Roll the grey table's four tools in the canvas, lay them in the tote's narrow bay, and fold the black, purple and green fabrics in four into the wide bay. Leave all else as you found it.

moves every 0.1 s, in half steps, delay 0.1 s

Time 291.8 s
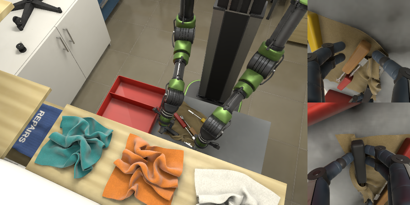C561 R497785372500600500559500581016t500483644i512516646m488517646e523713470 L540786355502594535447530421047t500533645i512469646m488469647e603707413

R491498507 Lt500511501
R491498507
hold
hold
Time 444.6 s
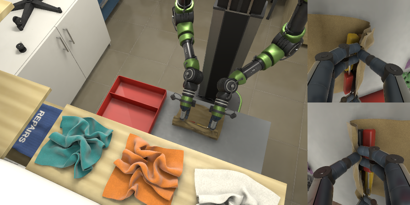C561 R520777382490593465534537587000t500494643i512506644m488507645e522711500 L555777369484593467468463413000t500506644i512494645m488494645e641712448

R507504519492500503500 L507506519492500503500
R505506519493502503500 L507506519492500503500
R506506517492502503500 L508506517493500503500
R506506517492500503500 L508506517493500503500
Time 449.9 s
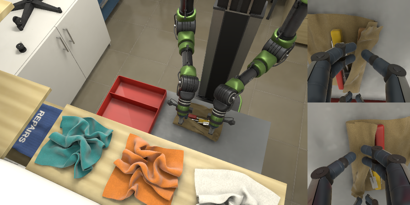C561 R519775381503600499536500593008t500487646i512512647m488512647e524714484 L554775367496600501464500407008t500513646i512488647m488488647e628714440

hold
hold
hold
hold
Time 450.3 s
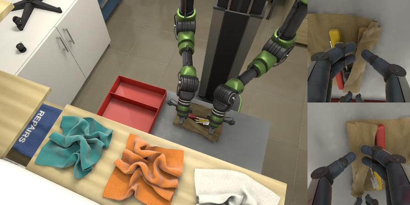C561 R519775380503600499536500593008t500487646i512512647m488512647e524714484 L554775367496600501464500407008t500513646i512488647m488488647e628714440

hold
hold
hold
hold
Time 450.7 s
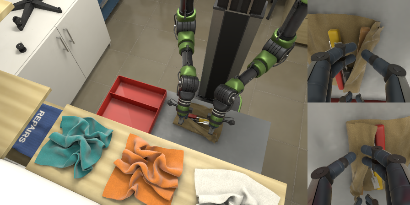C561 R519775380503600499536500593008t500487646i512512647m488512647e524714484 L554775367496600501464500407008t500513646i512488647m488488647e628714440

hold
hold
hold
hold
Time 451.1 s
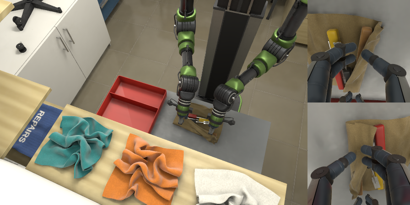C561 R519775380503600499536500593008t500487646i512512647m488512647e524714484 L554775367496600501464500407008t500513646i512488647m488488647e628714440

hold
hold
hold
hold
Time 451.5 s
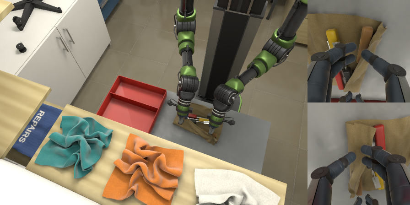C561 R519775380503600499536500593008t500487646i512512647m488512647e524714484 L554775367496600501464500407008t500513646i512488647m488488647e628714440

hold
hold
hold
hold
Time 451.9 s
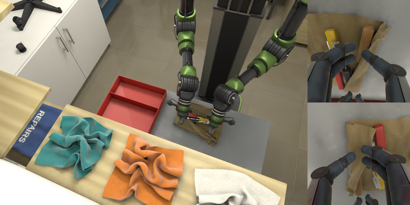C561 R519775380503600499536500593008t500487646i512512647m488512647e524714484 L554775367496600501464500407008t500513646i512488647m488488647e628714440

hold
hold
hold
hold
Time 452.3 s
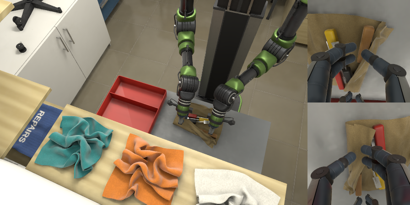C561 R519775380503600499536500593008t500487646i512512647m488512647e524714484 L554775367496600501464500407008t500513646i512488647m488488647e628714440

hold
hold
hold
hold
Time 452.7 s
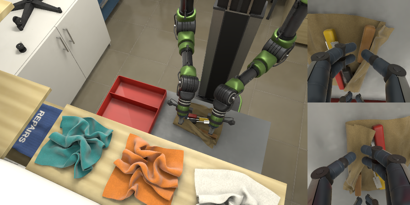C561 R519775380503600499536500593008t500487646i512512647m488512647e524714484 L554775367496600501464500407008t500513646i512488647m488488647e628714440

hold
hold
hold
hold
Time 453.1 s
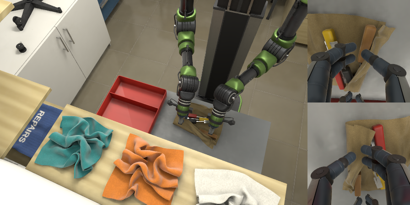C561 R519775380503600499536500593008t500487646i512512647m488512647e524714484 L554775367496600501464500407008t500513646i512488647m488488647e628714440

hold
hold
hold
hold
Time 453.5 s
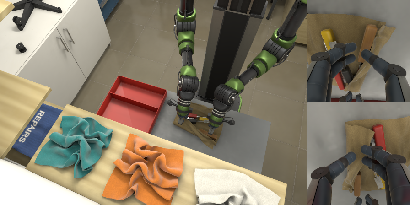C561 R519775380503600499536500593008t500487646i512512647m488512647e524714484 L554775367496600501464500407008t500513646i512488647m488488647e628714440

hold
hold
hold
hold
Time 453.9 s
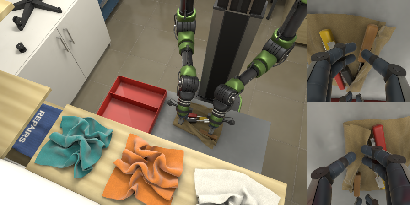C561 R519775380503600499536500593008t500487646i512512647m488512647e524714484 L554775367496600501464500407008t500513646i512488647m488488647e628714440

hold
hold
hold
hold
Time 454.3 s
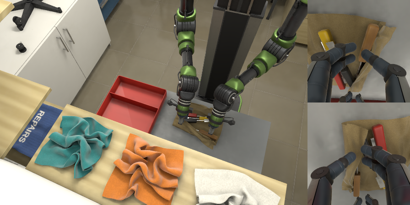C561 R519775380503600499536500593008t500487646i512512647m488512647e524714484 L554775367496600501464500407008t500513646i512488647m488488647e628714440

hold
hold
hold
hold
